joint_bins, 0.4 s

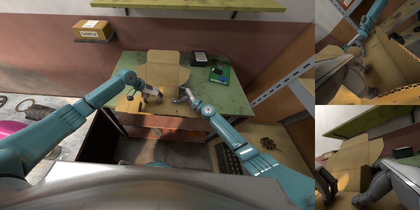R joints 24 24 -35 81 99 -12 -12, 558 -72 822, 24 86 -45, 95 -12 27, 81, tips 21 -1 124, 21 96 126, 4 95 125. L joints 50 23 -51 84 67 -67 -37, 501 59 817, 0 0 -100, -23 97 0, 58, tips 16 -10 124, 21 -83 126, 4 -83 125. Torso joints 297. Base. Head 4 57. Camera 139 5 1339, 54 4 -84, 7 -100 0

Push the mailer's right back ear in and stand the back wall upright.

129 127 128 126 128 127 127 207 127 128 127 128 127 127 128 128 128 126 126 127 121 128 132 123 158 128 128 128 128 128 128 127 127 128 128 128 128 128 128 128
